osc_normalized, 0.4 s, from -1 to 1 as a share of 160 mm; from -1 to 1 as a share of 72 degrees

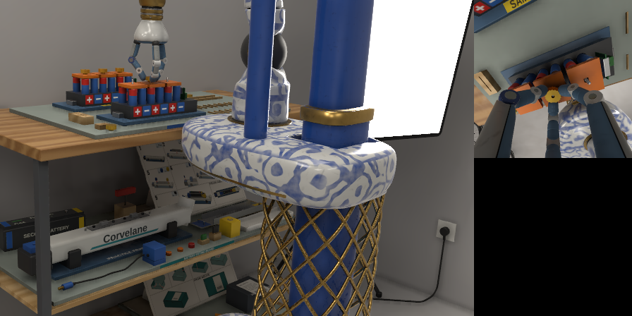R 381 86 987, 0 0 -100, -78 -62 0, 21, tips 0 -19 146, 16 9 146, -15 9 146. Base. Camera -907 1133 1186, 65 -72 -24, -73 -68 5

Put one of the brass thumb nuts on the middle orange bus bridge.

[0.002, -0.004, -0.001, 0.000, 0.000, -0.178, 0.92, 0.000, 0.000, 0.000, 0.000, 0.000, 0.000, 0.000, 0.000, 0.000, 0.000, 0.000, 0.000]
